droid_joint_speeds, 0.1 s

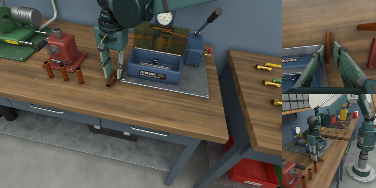R joints -22 51 116 0 90 75, 1009 395 39, 0 0 -100, 79 61 0, 37. Torso joints 168. Camera 471 652 528, 54 -43 -72, -55 -83 7

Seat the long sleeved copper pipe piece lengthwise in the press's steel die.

[0.00, 0.02, 0.02, 0.00, 0.00, 0.00, 0.77, 0.000]
